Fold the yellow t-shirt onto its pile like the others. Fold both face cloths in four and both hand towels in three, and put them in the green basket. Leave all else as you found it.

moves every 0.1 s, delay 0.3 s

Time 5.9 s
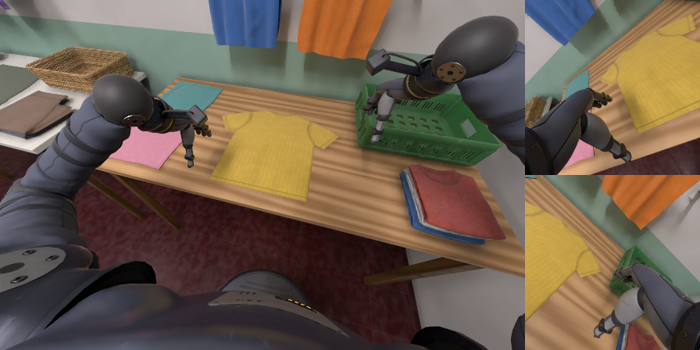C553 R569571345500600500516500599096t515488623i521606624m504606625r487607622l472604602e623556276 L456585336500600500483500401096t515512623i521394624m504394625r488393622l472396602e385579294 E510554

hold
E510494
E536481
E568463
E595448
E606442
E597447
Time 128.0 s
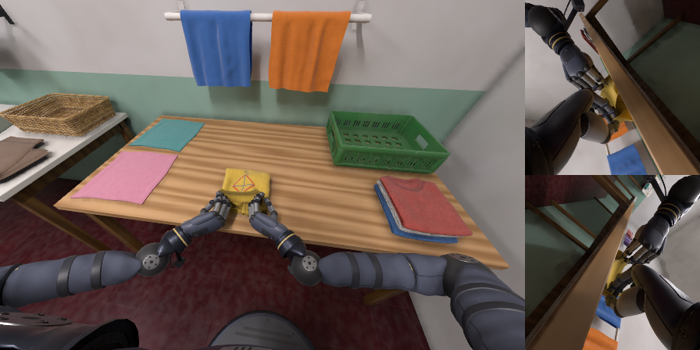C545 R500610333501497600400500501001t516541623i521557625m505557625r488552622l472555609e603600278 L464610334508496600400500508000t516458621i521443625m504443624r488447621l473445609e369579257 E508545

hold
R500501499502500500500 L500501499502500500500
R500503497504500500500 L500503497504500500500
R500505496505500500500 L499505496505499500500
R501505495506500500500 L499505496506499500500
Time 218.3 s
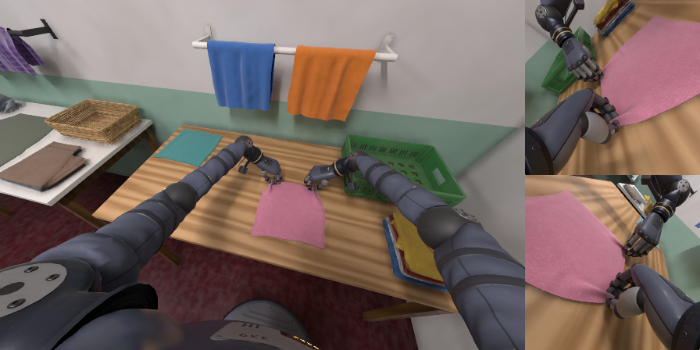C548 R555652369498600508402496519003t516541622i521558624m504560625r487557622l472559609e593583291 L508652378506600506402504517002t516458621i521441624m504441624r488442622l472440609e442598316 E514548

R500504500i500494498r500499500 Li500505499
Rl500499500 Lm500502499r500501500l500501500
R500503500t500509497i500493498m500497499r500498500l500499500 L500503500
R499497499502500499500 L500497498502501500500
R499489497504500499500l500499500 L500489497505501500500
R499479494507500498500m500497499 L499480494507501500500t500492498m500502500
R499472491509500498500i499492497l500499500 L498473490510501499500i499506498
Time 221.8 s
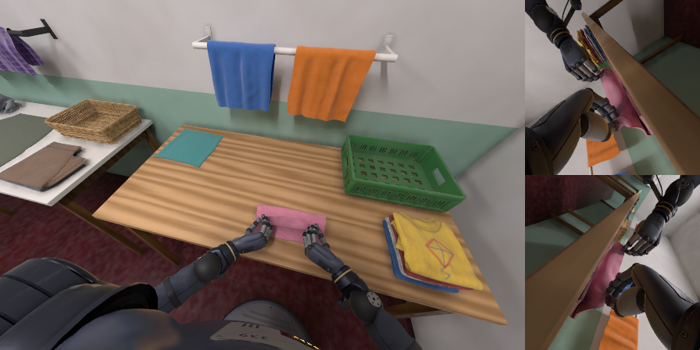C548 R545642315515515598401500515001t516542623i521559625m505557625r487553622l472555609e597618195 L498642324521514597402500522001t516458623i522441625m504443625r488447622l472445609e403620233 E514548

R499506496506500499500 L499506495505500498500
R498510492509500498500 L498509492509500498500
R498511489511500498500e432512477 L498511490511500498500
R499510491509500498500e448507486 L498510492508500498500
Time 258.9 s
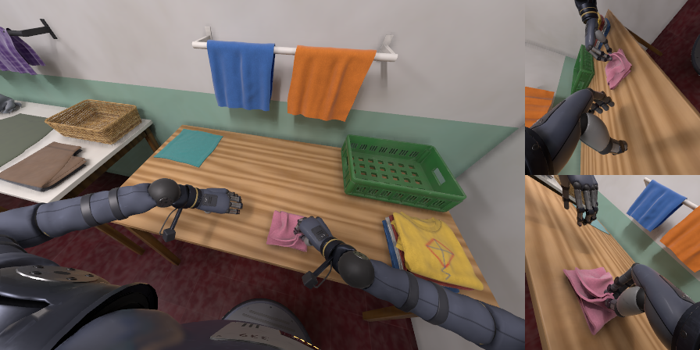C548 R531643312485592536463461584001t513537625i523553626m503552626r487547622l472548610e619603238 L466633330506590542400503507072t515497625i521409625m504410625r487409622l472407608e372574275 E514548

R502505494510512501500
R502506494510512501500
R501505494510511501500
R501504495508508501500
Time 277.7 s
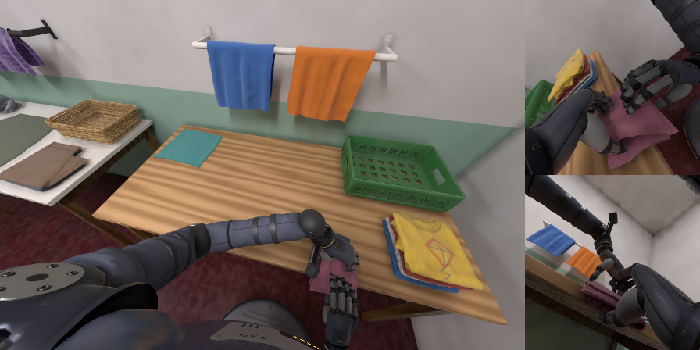C548 R552654278516514598503401514049t515514625i521578626m504578625r488578622l472580609e599620205 L556650293504600503404503527073t515497624i521409625m504409626r488408621l472407608e454618297 E514548

Rt500501500i500499500m500499500r500498500l500498500 Li500501501
Rt500505500i500497500m500499500r500496500l500496500
Rt500501500i500501500m500501500r500504500l500504500
Rm500501500
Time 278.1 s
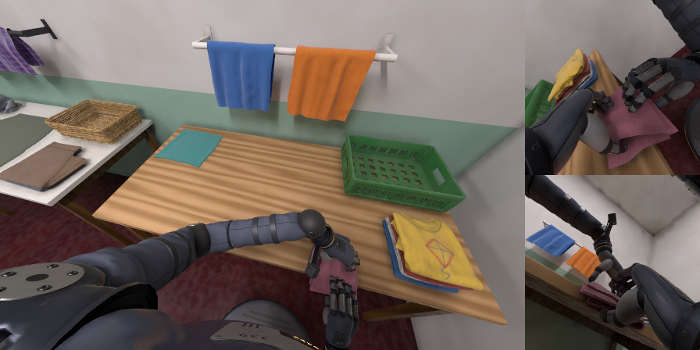C548 R552654278516514598503401514043t515517624i521574625m504575625r488573622l472575609e599619204 L556650293504600503404503527073t515497624i521409625m504409625r488409622l472407608e454618297 E514548

Lt500501500m499501501
Li499501500
Rt500505500i500496500m500496500r500495500l500495500
R500500502
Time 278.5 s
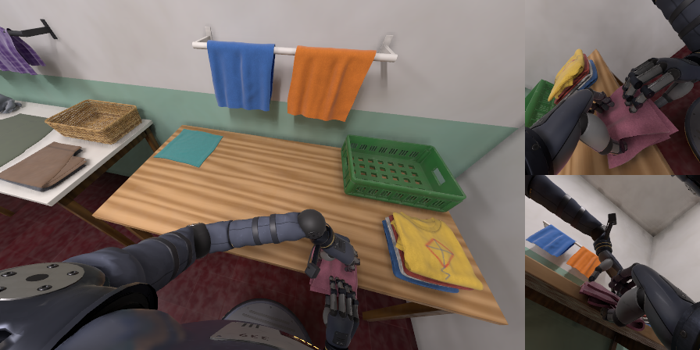C548 R552654278516514598503401514042t515518624i521575625m504576625r488576622l472578609e599619204 L556650293504600502404503527072t515497624i521409626m504409625r488409622l472407608e454618297 E514548

R500499502t500510500i500491500m500490500r500490500l500490500 Li500501499r500500499
R501499502t500510500i500489500m500489500r500489500l500489500
R501499501t500502500i500497500m500498500r500496500l501496500
R500499501t500504499i500498499m500499499r500496500l501496500
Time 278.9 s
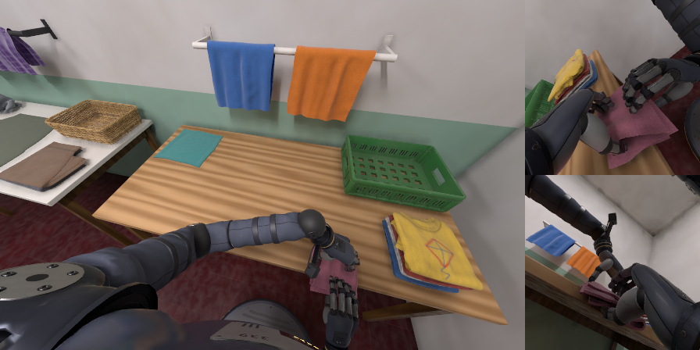C548 R552654278516514598503401514031t515524624i521570625m504570625r488570622l472572609e599620205 L556650293504600502404503527073t515497624i521410626m504409625r488409622l472407608e454618297 E514548

Rt501510498i500496499m500498499r500496500l500496500 Lr500500501
Rt501513497i500493499m500496499
Lt501500500i500501501
Rm500497500r500498499l500499500
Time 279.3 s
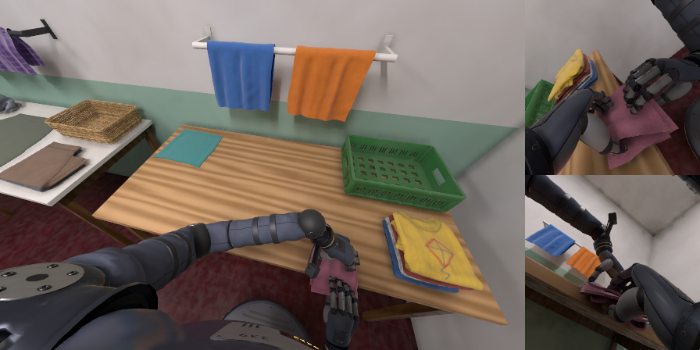C548 R552653279516514598503401514018t516532623i521564625m504565624r488563622l473564609e599619205 L556650293504600503404503527073t515497624i521409625m504409625r487408621l472407608e454618297 E514548

Rt500506499i500495499l500499500
Rr500498500l500498500
Rt501507498i500494498m500497499r500497500 Lm500499500
Rm500496499l500498500
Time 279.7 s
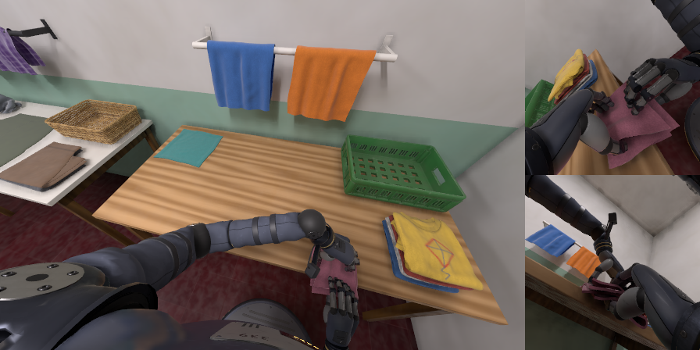C548 R552653279516514598503401514010t516537623i521561625m504563625r488560622l472561609e599619205 L556650293504600503404503527072t515497624i521410626m504409625r487409622l472407608e454618297 E514548

Rt501507498 Lt500500501
Rr500498500 Lt500500501i500501500
Lt500501500i500499500m500499500r500499500l500499500
R500500500500501500500i499494499 L498495502501499502500
Rr500498499l501499500 L496484503501497502500t500503500i500501500m500500499r500501499l500501500
R500498501499501500500t500508498m500496499 L492475505500495501500t500503500i500501500m500501500r500502500
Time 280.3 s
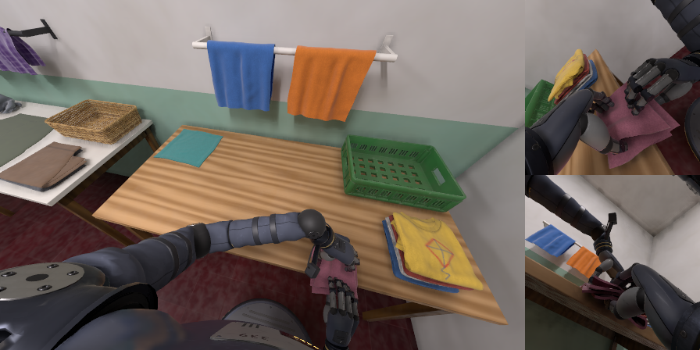C548 R552653279516514598503401514009t516537623i521561625m504562625r488558622l472559609e599619205 L556650293504600503404503527072t515497625i521409626m504409625r487409622l472407608e454618297 E514548

R500496501498501500500i500493498r500497499 L487470507500492501500i500499500m500499500r500499500l500498499
R500493501497501500500t501509497m500496499l500499500 L481472511500489501500i500497500r500497500l499495498
R501489503495501501500 L474478515499487501500m500498501r500497500l499494498
R502485505493500502500i500492498m500496499r500498500l500499500 L467482519498486500500m500499500
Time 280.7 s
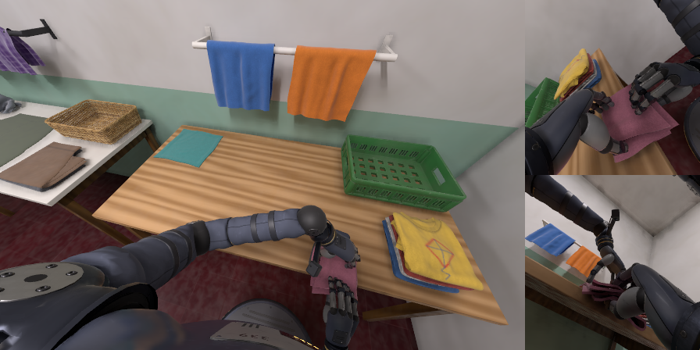C548 R552653279517515597503401515009t515537623i521561625m504561625r488558622l473558609e600619204 L553642294502600503402501521075t515500625i521409626m504409625r488409621l473411609e453616299 E514548

R502482507492500501500 L462484522499486500500
R502480509493500501500e516488501 L459487525499486501500
R504479510493500502500t501510497m500496499l500499500 L458489526499485501500
R505480511493500502500 L458492526499485500500
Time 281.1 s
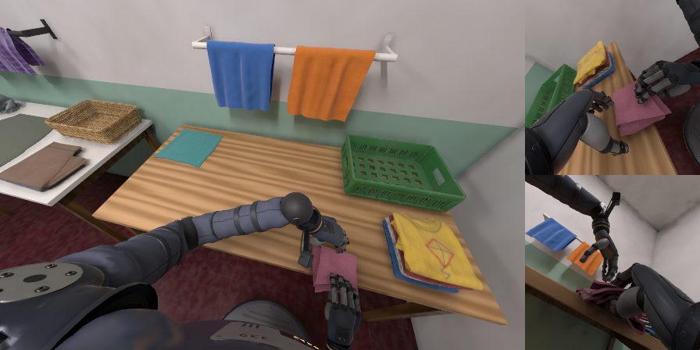C548 R553648281518524595504403524008t516537623i521560626m504561625r487556622l473557609e605615202 L541632301501600502400501501078t515500625i521407626m504407625r487406622l472406607e441615300 E514548

R504481511494500501500r500499500 L459495526499486500500
R504482512495500501500m501496498 L460497525499486501500
R505484513495500501500 L462498525500486501500
R506485514496500501500 L464499525500486500500
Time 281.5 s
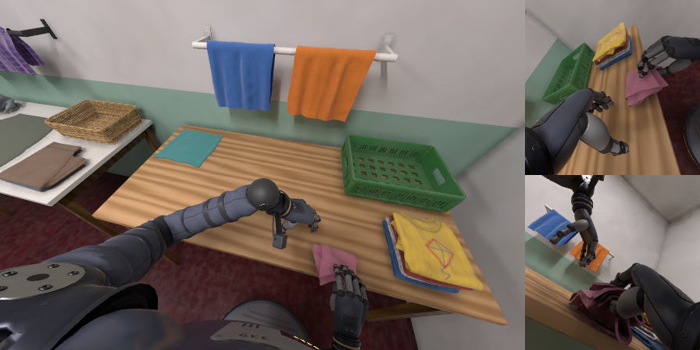C548 R554639285517535592507406534008t516536624i521560626m504560626r487555622l473556609e611610203 L522628312501600501402501478078t515500625i521407626m504407625r487406622l472405607e424613298 E514548

R507486516496500501500t500511497 L464499525500486500500
R508487518496500501500 L463499526500486500500
R508487519496500501500 L463499526500486500500
R509486521496501500500i499492497r500499500l500499500 L464499526501486500500
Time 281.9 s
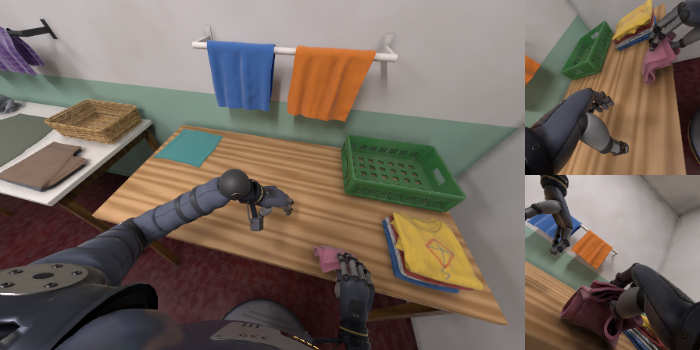C548 R557632291517542589508409541008t516536624i521560626m504559625r487554622l473556609e615606205 L505627323501600500409501457078t515500625i521407626m504407625r487406622l472405607e409609294 E514548

R509487522496501501500t500512496m500496498 L464499527501486500500
R510487523496500501500 L464500528500486500500
R511487524496500501500 L464500528500486500500e483492491
R511486525496500501500 L465500528500486500500
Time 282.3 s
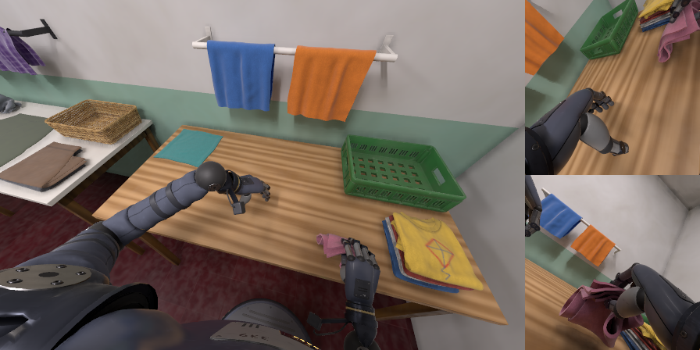C548 R560627300517548586509412547008t516536624i521559625m504560625r487554622l473556609e618604208 L488626335501600501421502439078t515500625i521407626m504407625r487406622l472405607e398604289 E514548

R511486525496500501500e507494516 L465499528500486500500
R512486526496501500500e507493517 L465499529501486501500
R513486526496501500500 L466500529501486500500
R514485526496500501500 L467501529500486500500
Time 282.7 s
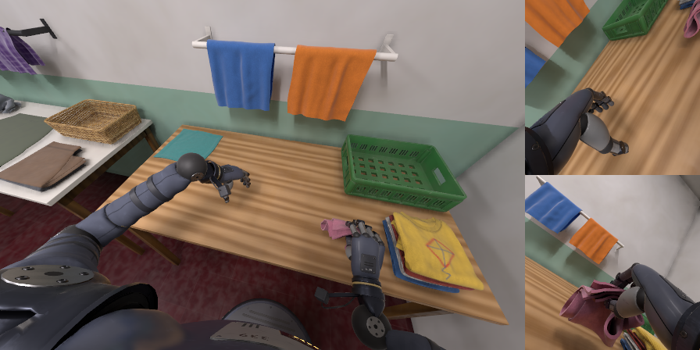C548 R565621311516554583510416553008t516536624i521559625m504559625r487554622l473555609e621602214 L472626347501600501436502423078t515500625i521407626m504407625r487406622l472405607e391599285 E514548

R515484527497500501500m500496499 L467501530500487500500
R516482528497501501500 L467501533501487500500
R518480529497501501500 L467502534501487500500
R520479530497500501500e509486519 L467503535501487500500
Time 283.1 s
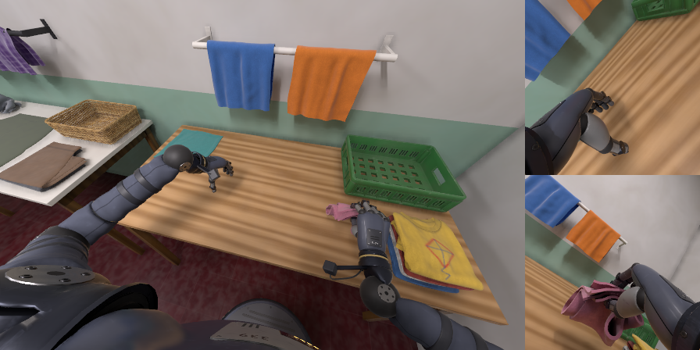C548 R571615323516559579511419558008t516536624i521559625m504559625r487554622l473555609e624599221 L457626360501600501454502411078t515500625i521407626m504407625r487406622l472405607e388596284 E514548

R522479531497500501500e510484519 L467504535501487501500
R524480532497501500500 L469506535501487501500
R524481533497501500500 L470506534501487500500
R524485533497500501500 L473506532501487500500
